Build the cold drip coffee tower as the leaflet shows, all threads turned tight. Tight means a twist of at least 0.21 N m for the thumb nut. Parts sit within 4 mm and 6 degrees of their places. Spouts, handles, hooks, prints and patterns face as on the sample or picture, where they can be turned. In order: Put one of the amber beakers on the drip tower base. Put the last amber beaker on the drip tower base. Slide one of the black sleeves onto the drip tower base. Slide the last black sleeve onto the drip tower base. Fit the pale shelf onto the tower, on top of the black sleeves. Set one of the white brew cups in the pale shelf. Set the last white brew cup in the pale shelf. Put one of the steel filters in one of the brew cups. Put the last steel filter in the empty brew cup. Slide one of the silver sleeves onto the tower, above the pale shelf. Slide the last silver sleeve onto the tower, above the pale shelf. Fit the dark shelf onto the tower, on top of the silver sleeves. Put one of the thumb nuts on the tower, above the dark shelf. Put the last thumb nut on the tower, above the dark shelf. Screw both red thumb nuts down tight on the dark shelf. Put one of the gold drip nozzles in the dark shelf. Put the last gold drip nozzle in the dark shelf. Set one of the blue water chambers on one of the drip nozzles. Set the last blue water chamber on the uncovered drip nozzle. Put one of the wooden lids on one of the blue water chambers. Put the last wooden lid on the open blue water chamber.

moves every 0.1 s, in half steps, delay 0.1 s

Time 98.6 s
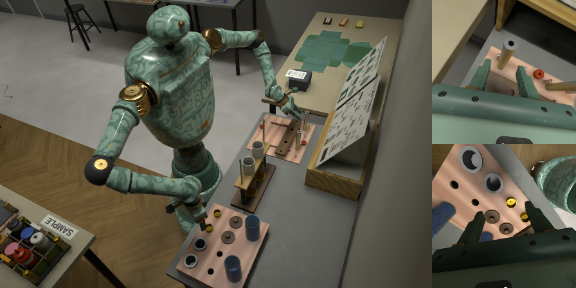C545 R448758402500600501446499584073e385667402 L581777571570570485479500402046e524687626

R489592470
R495594485
R497574495
R500548500
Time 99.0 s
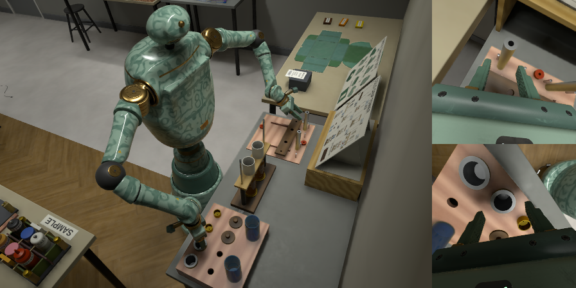C545 R446778396499600500446499584073e391674402 L581777571570570485479500402046e524687626

R504522503
R502506504
hold
hold
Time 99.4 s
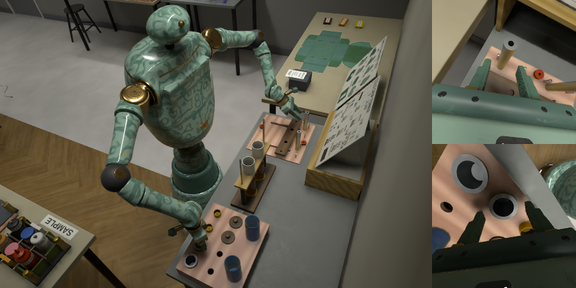C545 R446782396500600500446500584073e394677402 L581777571570570485479500402046e524687626

hold
hold
R502514499
R504526498
R504528498 L500500500
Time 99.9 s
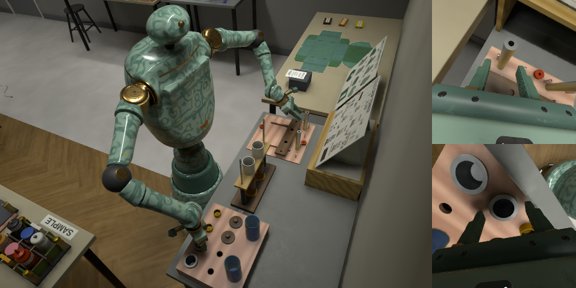C545 R446784396500600500446500584073e395678402 L581777571570570485479500402046e524687626

R502522499
R498512501
hold
R500500500
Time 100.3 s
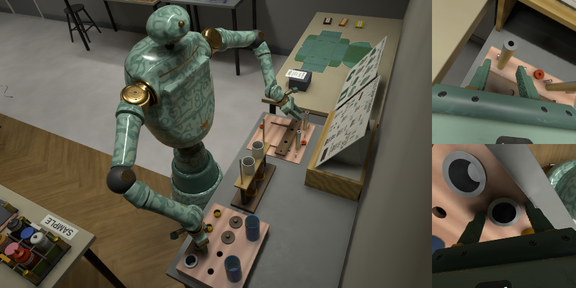C545 R446788395500600500446500584073e397681403 L581777571570570485479500402046e524687626

R500500500500502500460
R500500500500502500460
R500498500500500500460
R500498500499500498490
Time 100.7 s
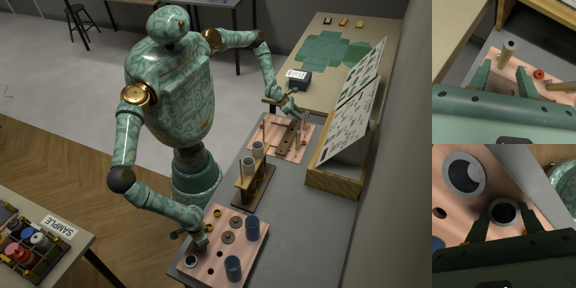C545 R447788395500600500447500585055e397681403 L581777571570570485479500402046e524687626

R500498500499500498490
R498500501500500500490
hold
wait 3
R500482500
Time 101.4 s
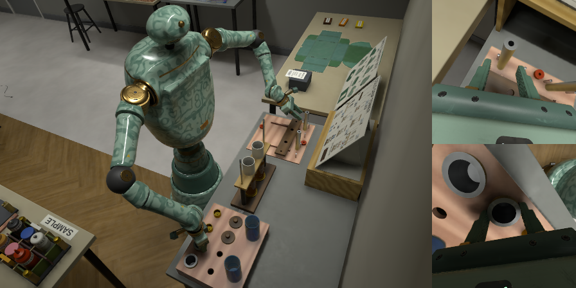C545 R447788395500600500447500585055e397681403 L581777571570570485479500402046e524687626

R500460500
R501432502
R501410506
R507404523
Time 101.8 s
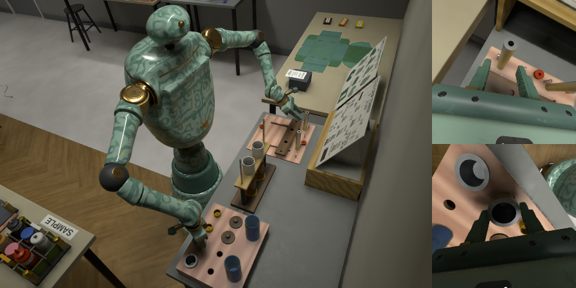C545 R447777396500600500447501585055e393676402 L581777571570570485479500402046e524687626

R513410545
R518418563e492466497
R521424577e501472497
R524428584
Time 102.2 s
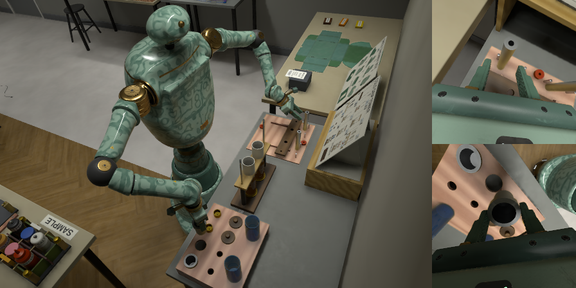C545 R450756409500600499447501584055e387666401 L581777571570570485479500402046e524687626

R525432586
R528436587
R533436584
R540434580
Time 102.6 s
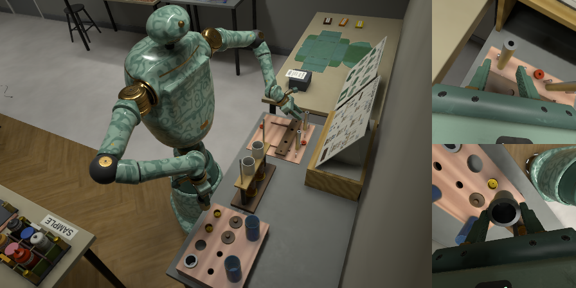C545 R456743425500600499447501585055e391664401 L581777571570570485479500402046e524687626

R547434577
R555436573e583470501
R561438568
R566438561
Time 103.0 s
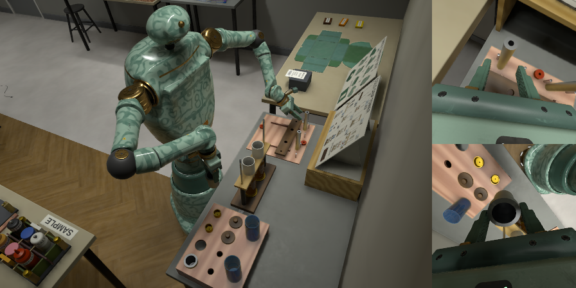C545 R467729441500600499447501585055e407659400 L581777571570570485479500402046e524687626

R573438557
R576440554
R579444550500498500500
R578454548
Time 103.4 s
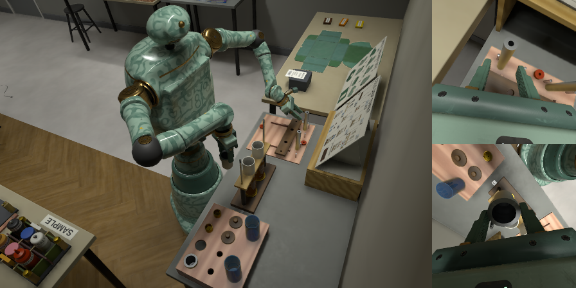C545 R483716453500600500446500584055e427652405 L581777571570570485479500402046e524687626

R575466547
R563492540
R552520532501500497500
R536552522
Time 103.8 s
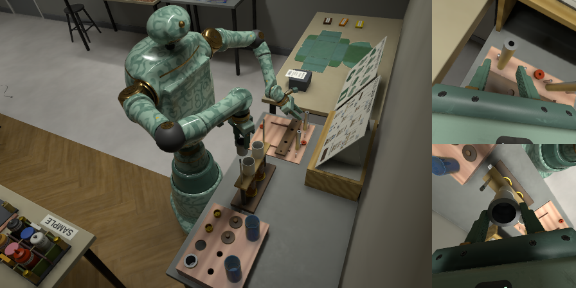C545 R498711463499600499446500584055e444649414 L581777571570570485479500402046e524687626

R521570512
R509564504
R501546502
R498524501
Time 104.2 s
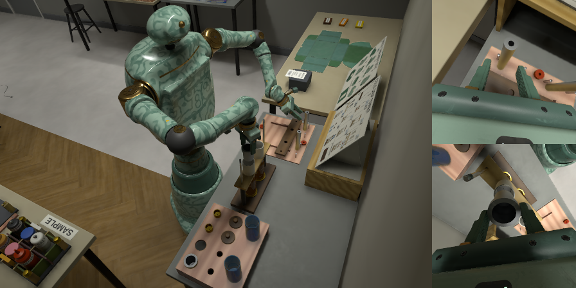C545 R503724466500600500446500584055e450656418 L581777571570570485479500402046e524687626

hold
hold
hold
R497502499
R495506498501500502500
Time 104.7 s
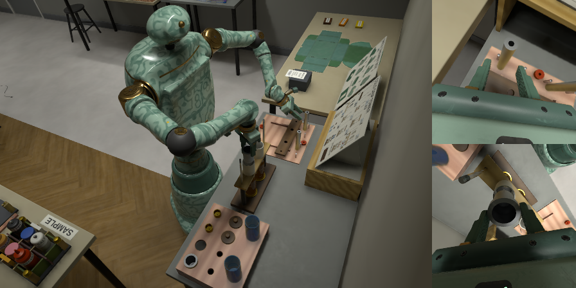C545 R503726466500600500446500584055e450658418 L581777571570570485479500402046e524687626

R496516500
R498526501
R500536500
R500544500
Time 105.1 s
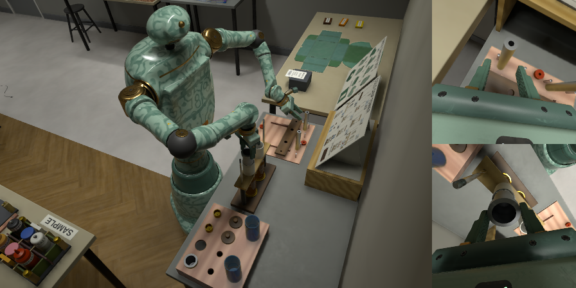C545 R502731466499600500446499584055e450660418 L581777571570570485479500402046e524687626

R500546500
R498542501
R498528501
R498516501
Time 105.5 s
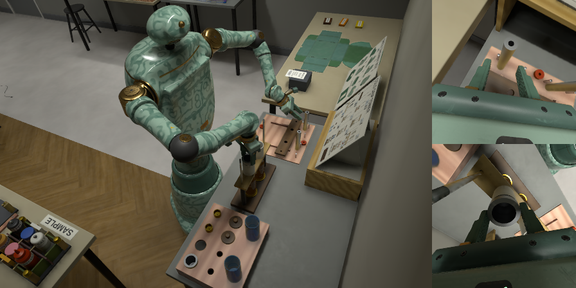C545 R502741466499600500446499584055e451666419 L581777571570570485479500402046e524687626

R499506498
hold
R498500501
R498500501
R498500501500500500517
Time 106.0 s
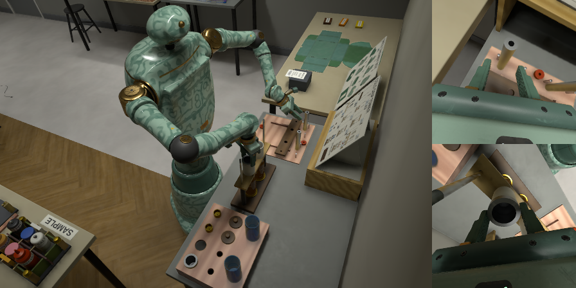C545 R502742465499600500446500584055e451668419 L581777571570570485479500402046e524687626

hold
hold
hold
R500496500
R500484500
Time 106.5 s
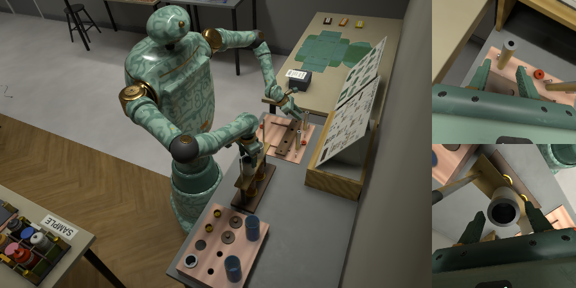C545 R502742466499600500446500584072e451667419 L581777571570570485479500402046e524687626

R499466498
R492454488
R484452477
R468468458
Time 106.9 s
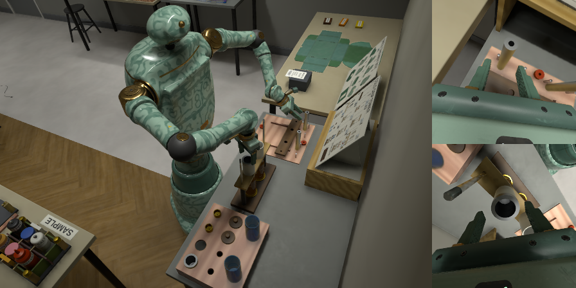C545 R501734464500600500446500584072e450664417 L581777571570570485479500402046e524687626

R455494442
R446518428
R441532422
R440540420
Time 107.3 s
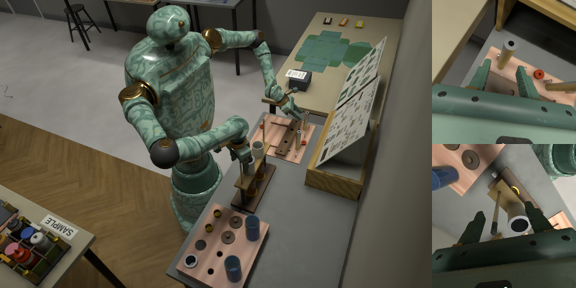C545 R491735450500600500446500584072e437661409 L581777571570570485479500402046e524687626

R441544422
R441544422
R441544422
R443544421
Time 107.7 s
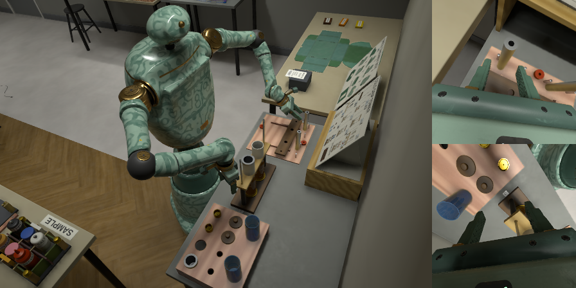C545 R478744433500600501446499584072e420664402 L581777571570570485479500402046e524687626

R441544422
R441544422
R442544424
R444544423
